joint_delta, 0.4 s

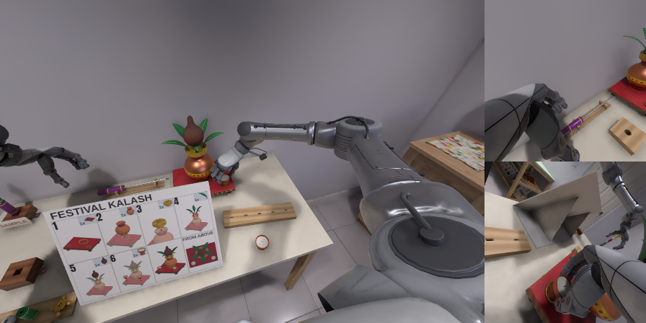R joints 58 57 -67 88 119 -50 -81, 658 -210 805, 20 16 -97, -19 98 12, 40, tips 14 22 134, 25 77 135, 7 79 136, -12 72 131. L joints 76 54 -77 61 117 -50 -2, 800 292 925, -21 -33 -92, -92 38 8, 79, tips 11 -3 134, 25 -98 136, 6 -99 135, -12 -99 131. Torso joints 693. Base. Head -26 42. Camera 132 -37 1398, 66 -33 -67, -44 -90 0

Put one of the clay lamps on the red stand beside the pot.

R496499504498503501494499t500499500i500501500r500501500 L500500500500500500500499t500500500i500500500m500500500r500500500 B500500500 E501500
